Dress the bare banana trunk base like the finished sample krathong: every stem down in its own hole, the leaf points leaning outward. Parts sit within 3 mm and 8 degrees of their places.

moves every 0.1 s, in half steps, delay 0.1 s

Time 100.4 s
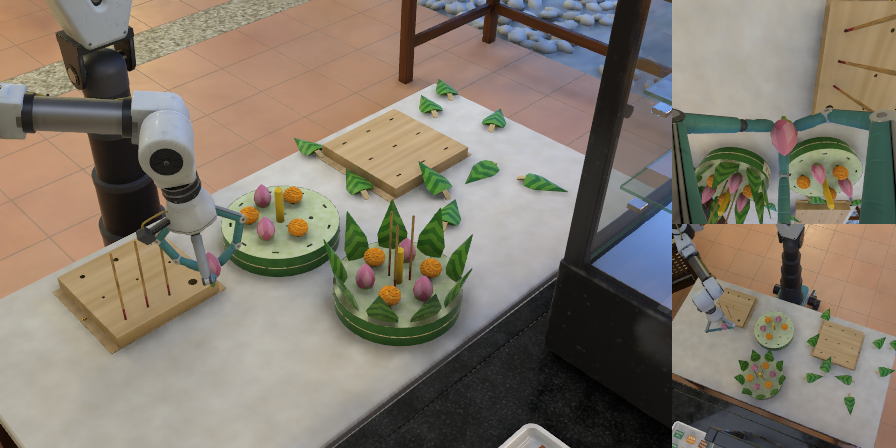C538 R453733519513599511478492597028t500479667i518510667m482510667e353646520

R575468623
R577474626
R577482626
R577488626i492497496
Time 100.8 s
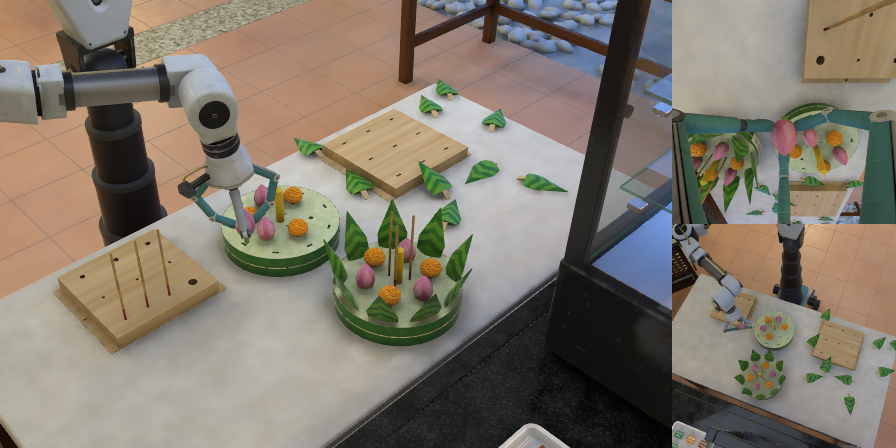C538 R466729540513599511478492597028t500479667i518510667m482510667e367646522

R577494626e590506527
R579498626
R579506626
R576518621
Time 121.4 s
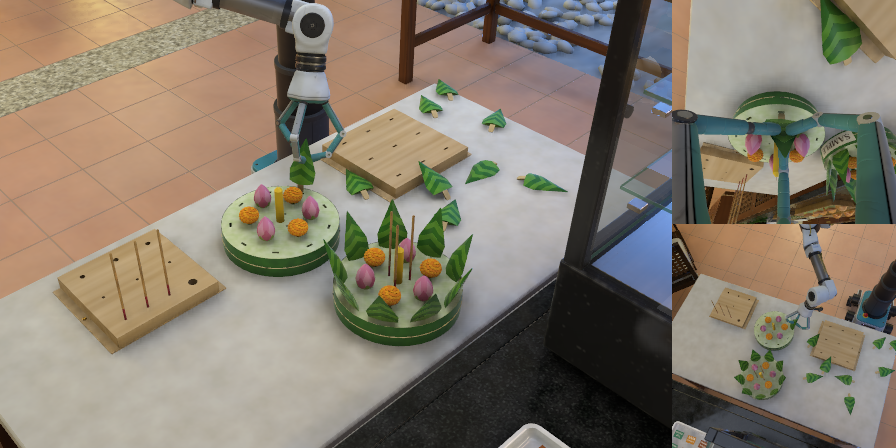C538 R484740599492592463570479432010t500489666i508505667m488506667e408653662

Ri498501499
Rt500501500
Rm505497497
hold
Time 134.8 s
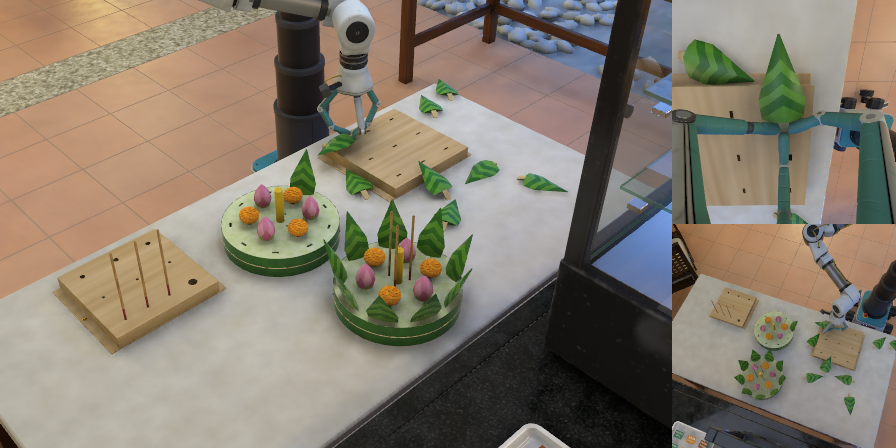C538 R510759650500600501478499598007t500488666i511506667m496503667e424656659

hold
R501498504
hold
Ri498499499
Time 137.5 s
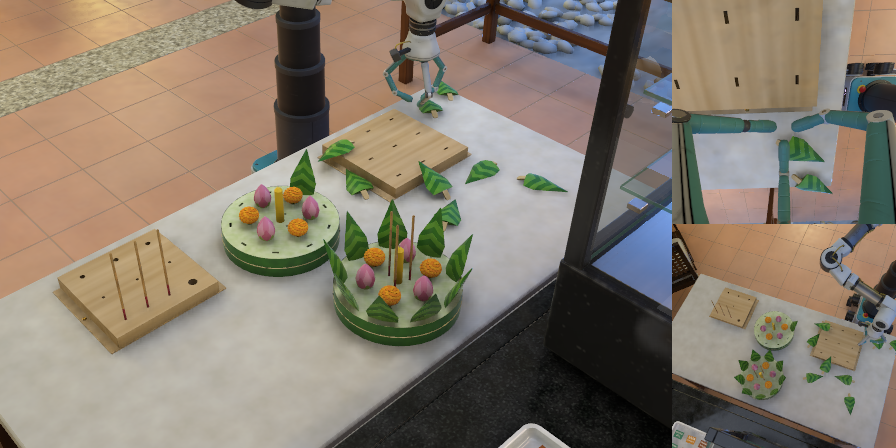C538 R553754685499600500483500598023t500482668i516509667m484509667e467664663

R610518598501504498500
R597528594
R566542579498502499500
R534546559e543524536
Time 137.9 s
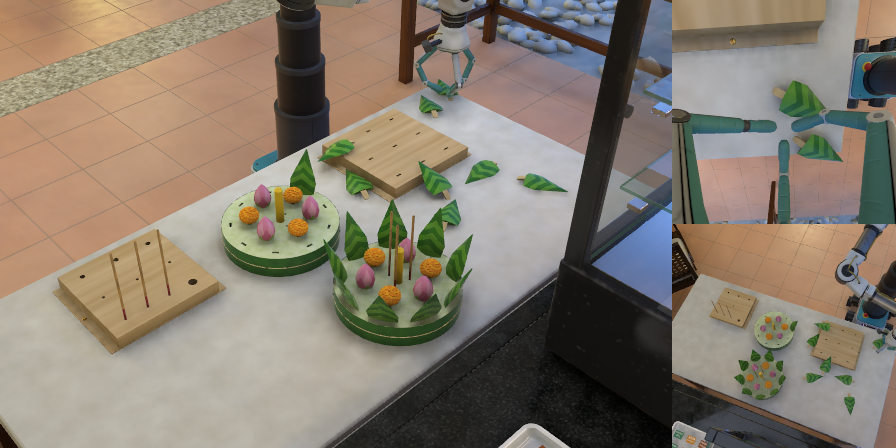C538 R570759701499600500484500599023t500482668i516509667m484509667e485669673

R510534535
hold
hold
hold
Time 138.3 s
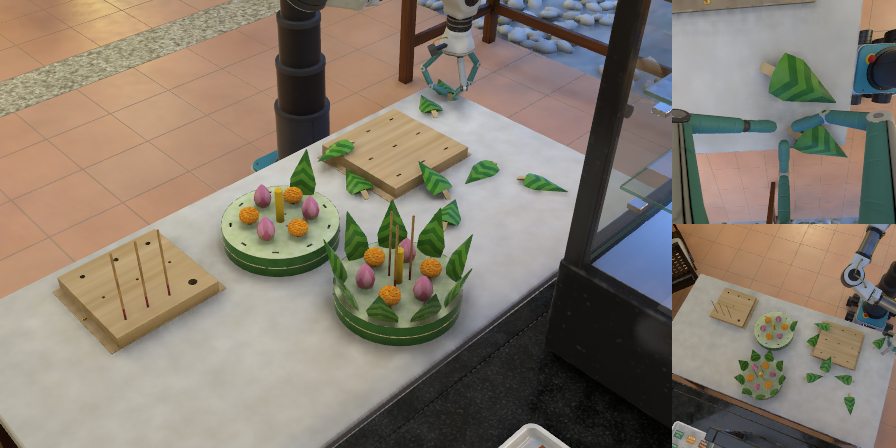C538 R572763705500600500485500599023t500482668i516509667m484509667e487671676

hold
R500502506500502500500
R500506508
R498508512
R498508512501502498500
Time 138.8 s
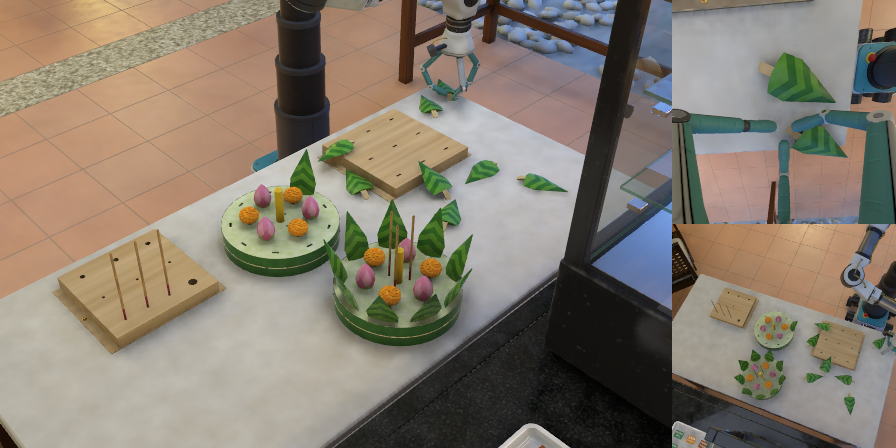C538 R572764706500600500486500599023t500482668i516509667m484509667e487672676

R500508513
R499510510
R499510510
R500508508
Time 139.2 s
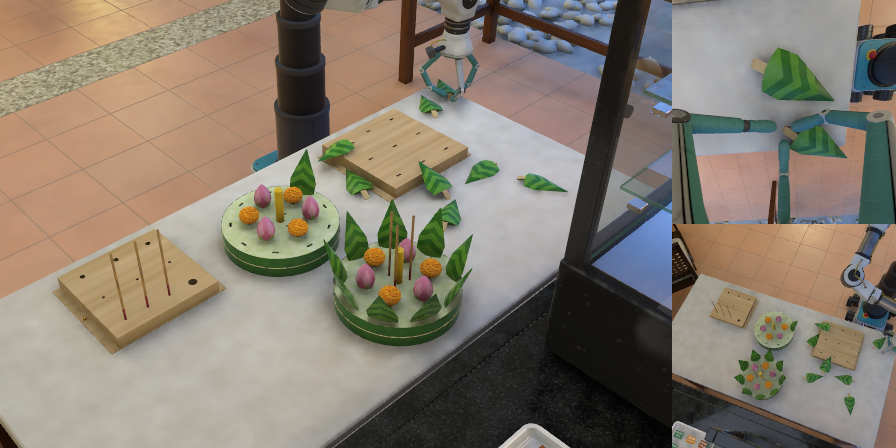C538 R572766708500600500486500599023t500482668i516509667m484509667e487673677

R500506508
R500504506
R500504506
R501504504
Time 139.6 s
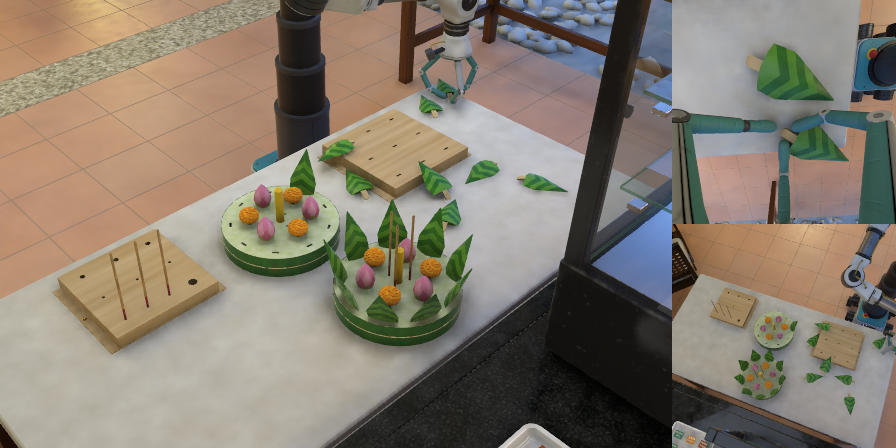C538 R571767709500600500486500599023t500482668i516509667m484509667e487674677

R499504502
R499506502
R499498502t500499500
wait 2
Rt500499501
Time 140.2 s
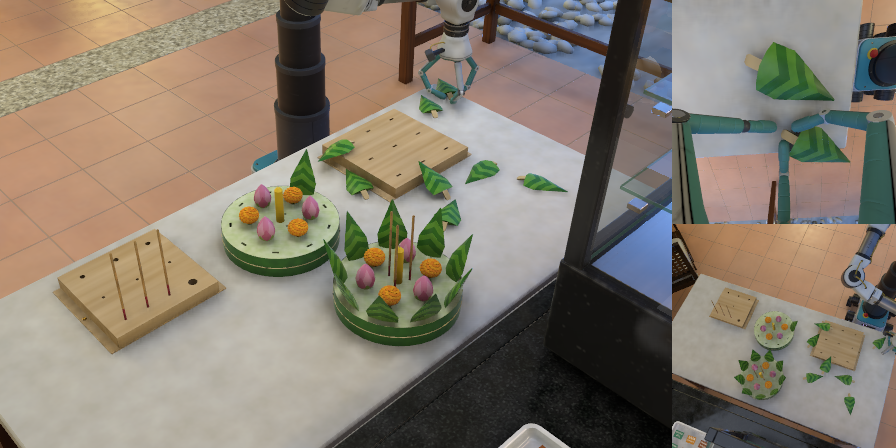C538 R571768709500600500486500599023t500482667i516509667m484509667e487674677

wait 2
Rt500504500i496498500m504498500
Rt500505500i496498501
Rt500505500i496498501m504498500
R501498504t500505500i496498500m504497500
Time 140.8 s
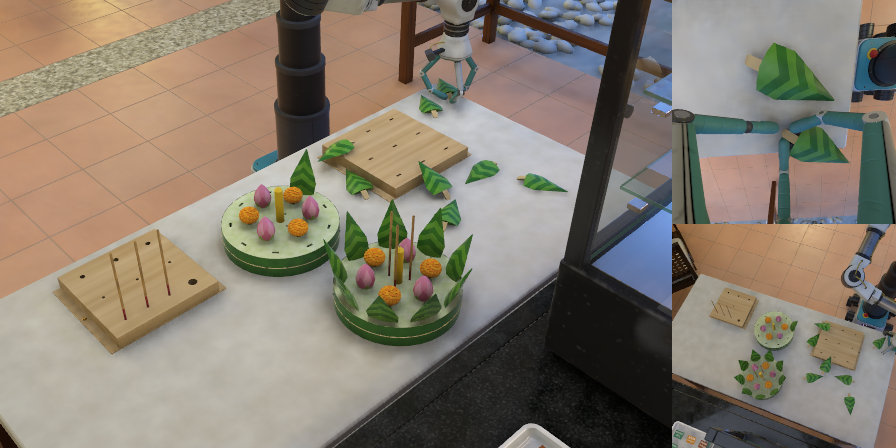C538 R571768708500600500486500599014t500487667i512507668m488507667e487674677

Rt500505500i495498500m504497500
Rt500505500i500500499m500500499
Rt500505500i500501499m499501499
Rt500505500
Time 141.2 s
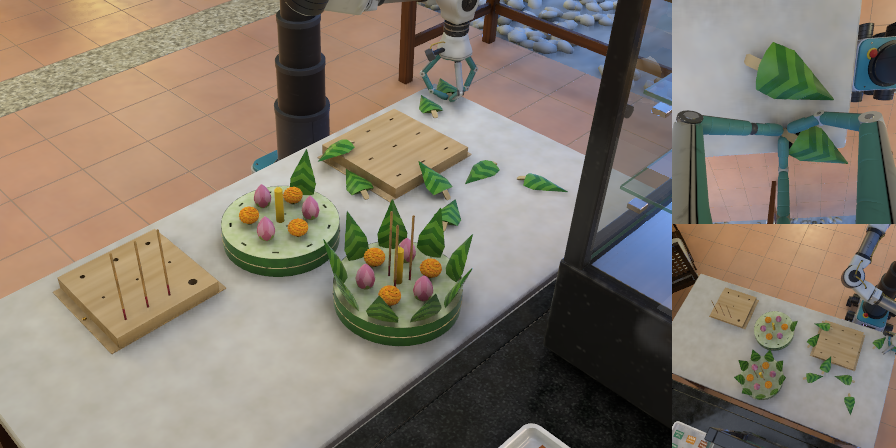C538 R572767709500600500486500599008t500494667i511506667m488506667e487674677

Rt500500499i497499499m503499499
Rt500501498i495497498m506497498
R499500502
Rt500501499
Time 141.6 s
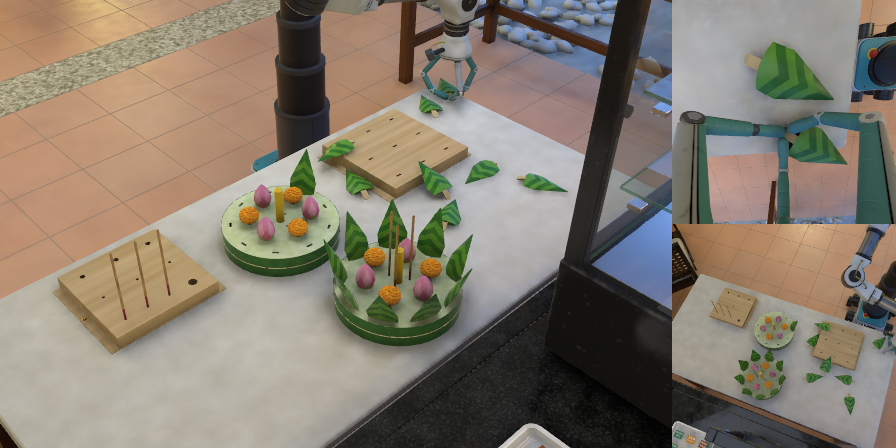C538 R572768709500600500486500599006t500495666i511505667m489505667e487674677

R499502502
R499502502m504499498
hold
hold
hold
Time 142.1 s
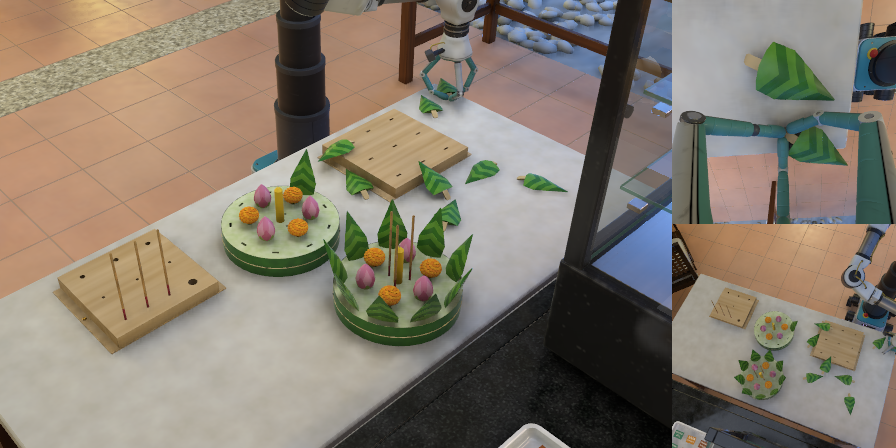C538 R572768709500600500486500599005t500496666i510505667m490504667e487674677

hold
R499502502
hold
R499500502
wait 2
R498472499
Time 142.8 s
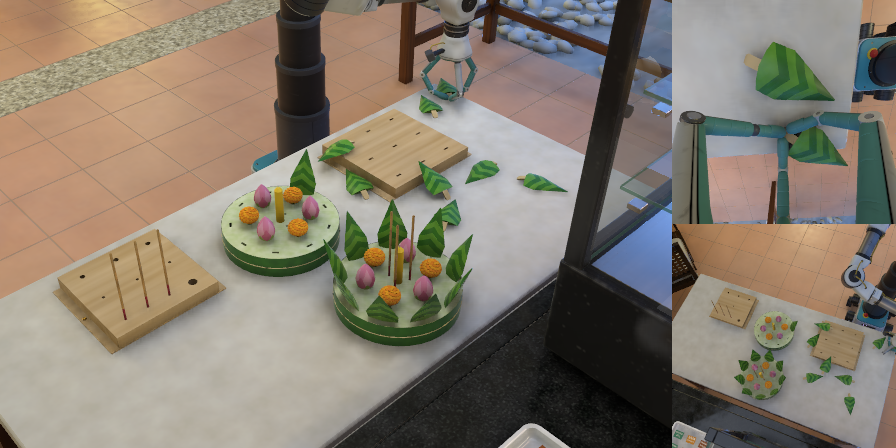C538 R571768709500600500486500599005t500496665i510505667m489504667e487674677

R494446494500496500500
R475418472500488500500
R451414447499478502500
R432424423499468502500
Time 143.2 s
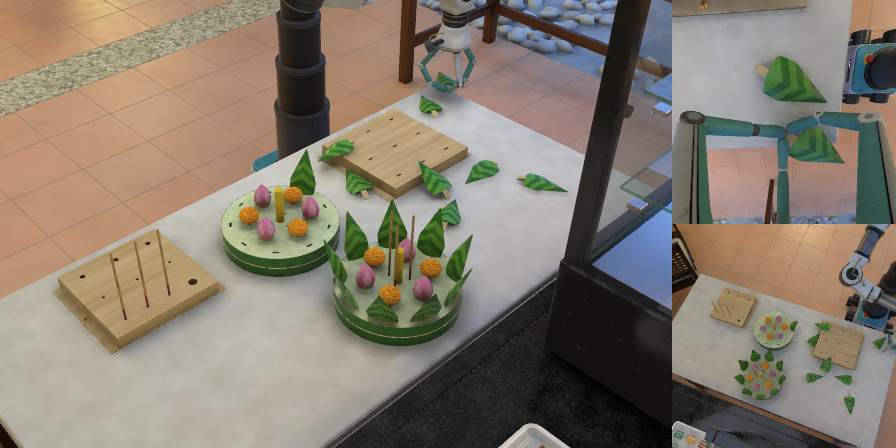C538 R568757704500600500481500598005t500495666i510505667m490504667e483668672

R419442410501460502500
R412462404501454502500
R411474402502452501500
R409484399500452500500e399460461
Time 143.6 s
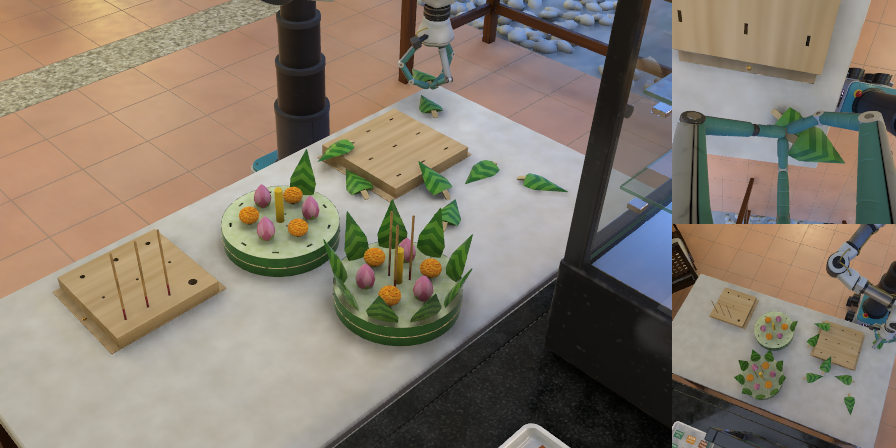C538 R553749687500600500456500590005t500495666i510505667m490504667e466661662

R411492402499454502500
R423518416499462502500
R440546436499472502500
R464564462499484502500
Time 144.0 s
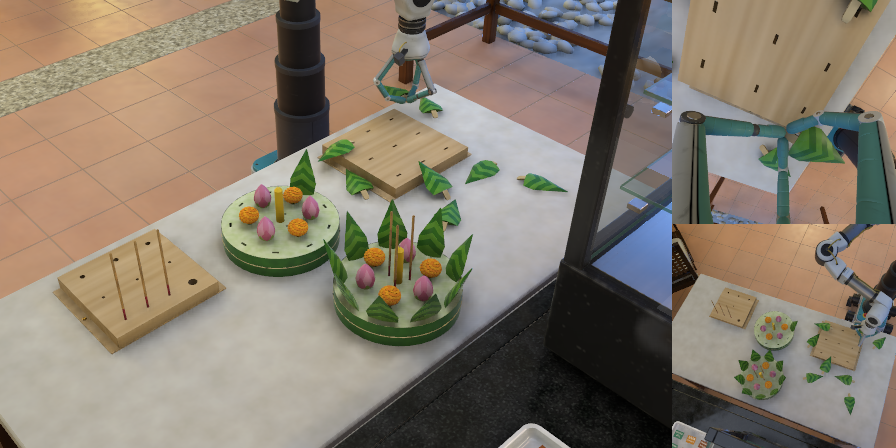C538 R539752672500600501436499577005t500495666i510505667m490504667e452657658

R484562483
R496542499
R501518502i496499497
hold
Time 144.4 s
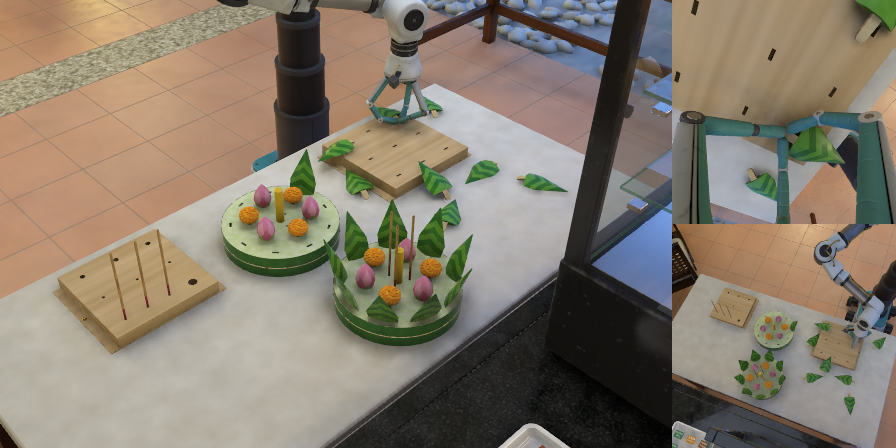C538 R537760669499600500433499574005t500495666i510505667m490504667e451660659

hold
hold
Ri498499499m502500499
Ri500500501m501500500
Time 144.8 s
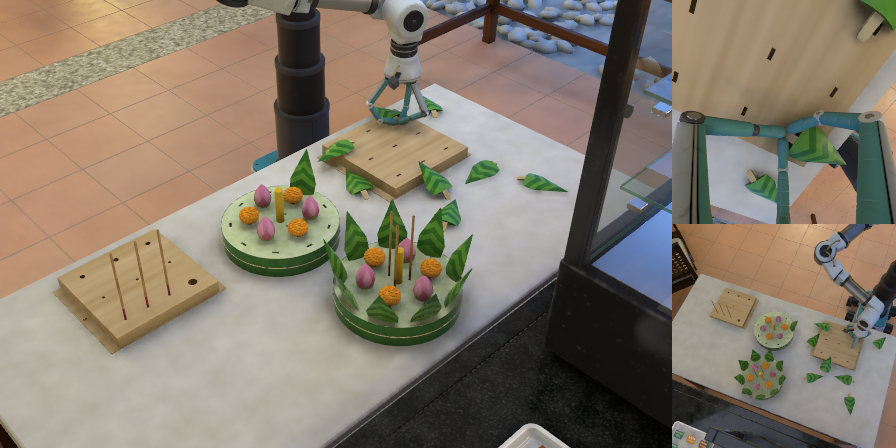C538 R537760669499600500433499575005t500496666i510505667m489504667e451660659

Rt500499500i501501500m499500500
Rt500498500i501501500m498501500
Rt500497500i502501499
Rt500497500i502502500m498502500
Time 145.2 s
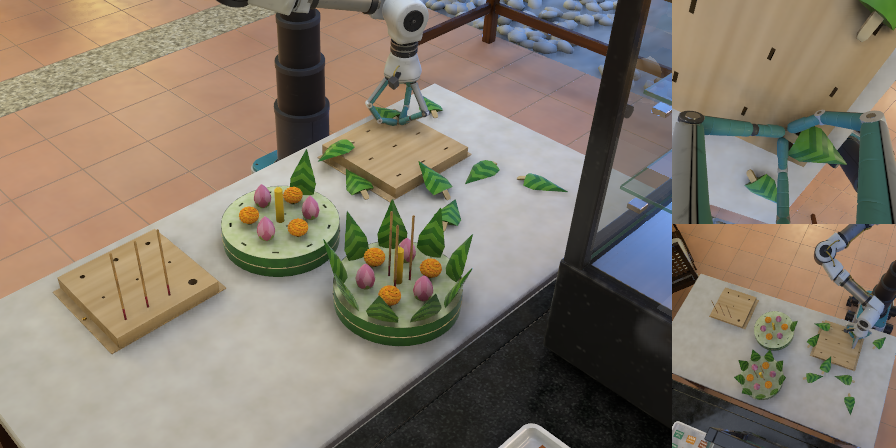C538 R537760669499600500433499575009t500493666i512506667m488505667e451660659

Rt500491501i505503500m496503500
Rt500491501i503502500m497503500
Ri501501500m499502500
hold
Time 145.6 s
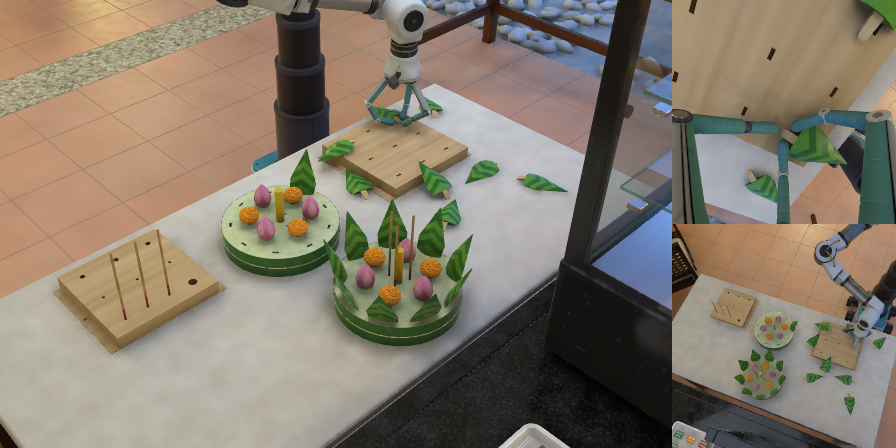C538 R537760669499600500433499575022t500483667i516508667m484509667e451660659

hold
hold
R507474496t500493501i505503501m495503501
R511450491496506499500t500490501i507505501m493504501
R505428497486524498500i506504500
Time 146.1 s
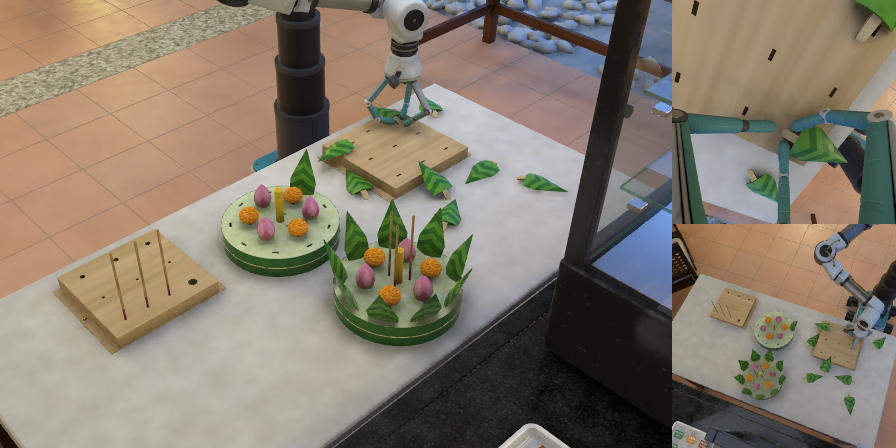C538 R538757668499600500434500575032t500477668i520511668m480511668e451659658

R490428514474546496500m497502500
R477436528463564491500
R469450539458574485500
R466462542459576477500
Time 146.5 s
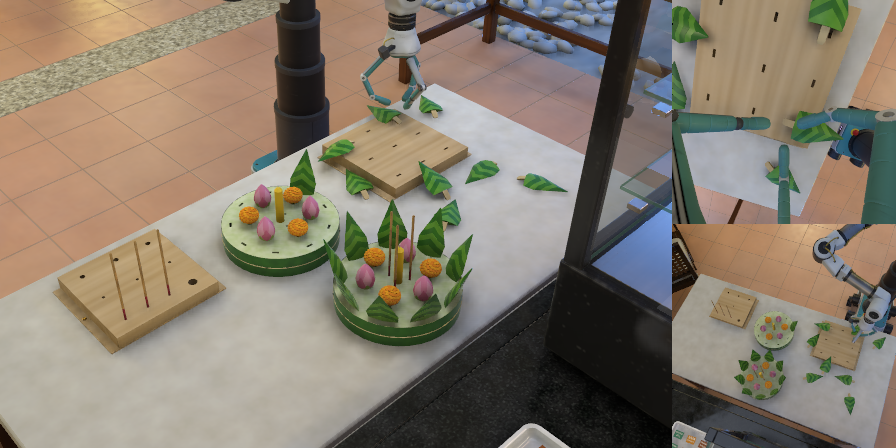C538 R535746670501598481462518591039t500473668i522513667m478513668e449658658

R466472542461578469500e484534510
R469478539465576458500e479544514
R476486537467574450500
R501494525474570442500
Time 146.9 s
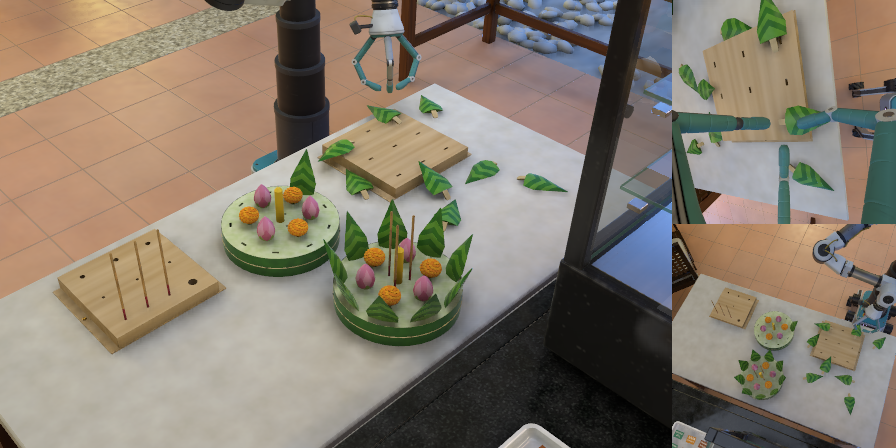C538 R530741675509590458512541591039t500473668i522513667m478513668e446665660

R528500513478566437500
R544508507486560431500
R548514508491556426500
R538524514499552422500
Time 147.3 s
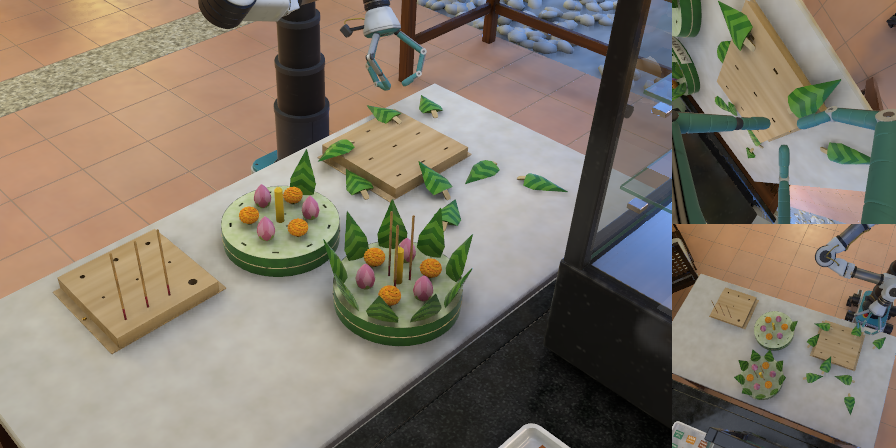C538 R537742675524579444560534573039t500473668i522513667m477513668e445678666

R526532518506546418500e450566541
R503542526512540420500e426560542
R477546533515534423500e408550541
R439544542515528436500e389536541
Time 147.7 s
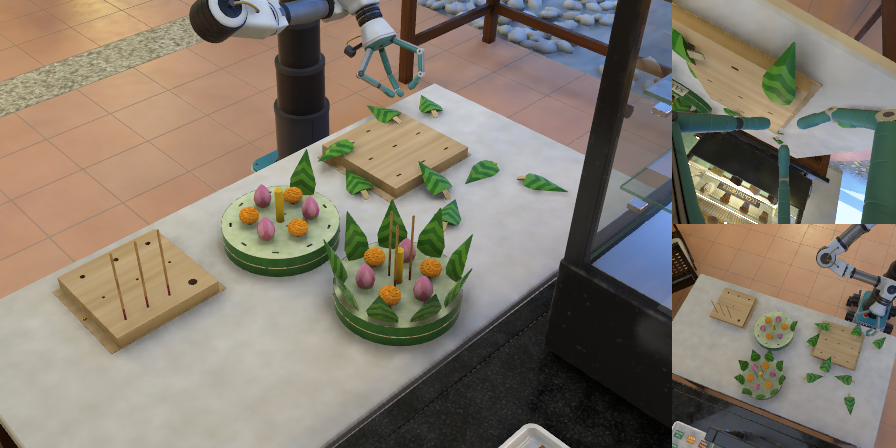C538 R540748679543567439584495554039t500473668i522513667m477513668e435689673

R412540548516520446500e378518538
R397538550516516455500e374502535
R404538546517512459500e388492531
R441532522512510468500
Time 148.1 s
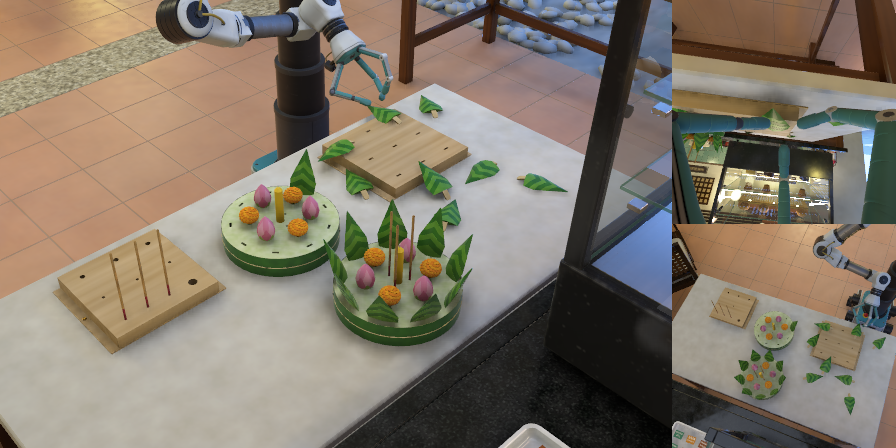C538 R525754687555559440584464541039t500473668i522513667m477513668e415692679

R480524496508506480500
R505512485
hold
hold
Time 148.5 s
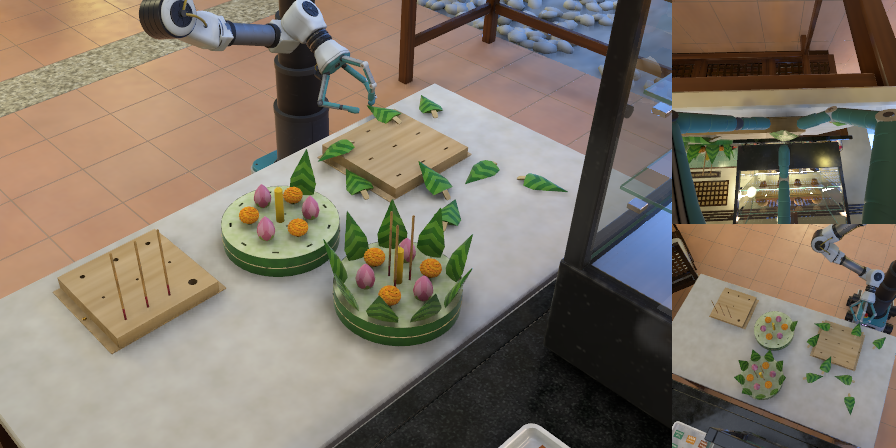C538 R523758686558556441581455538039t500473668i522513667m477513668e410691680

R501498502500500500500
hold
R502498501501500498500
R511500493504500495500
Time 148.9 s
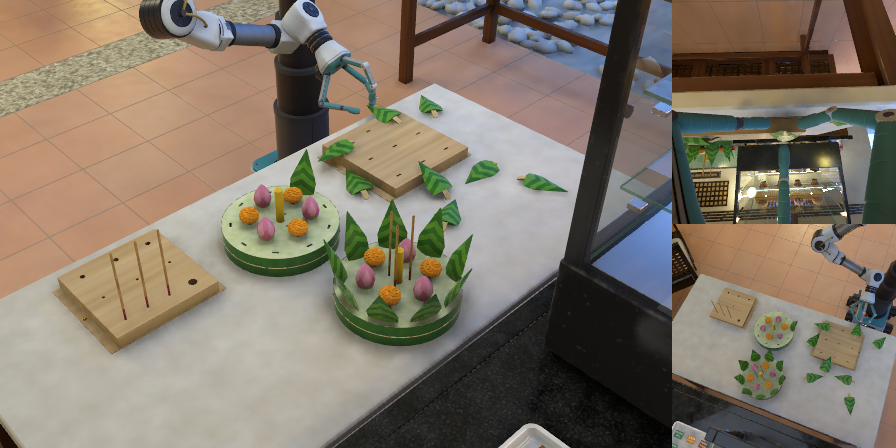C538 R523758685558556441581455537039t500473668i522513667m477513668e411691680

R520500481509500490500
R530502471509500490500
R534502464506500494500
R531500468
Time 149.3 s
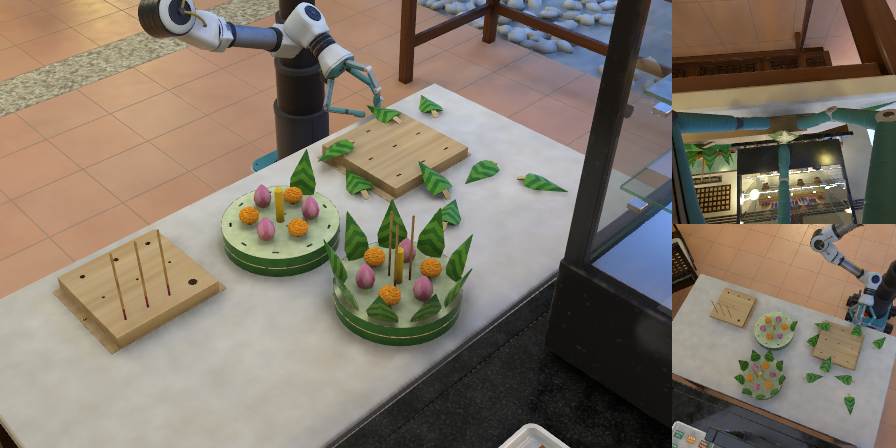C538 R527758681561555443579449535039t500473668i522513667m477513668e411689679

R527500475
R517498486
R508498494
hold
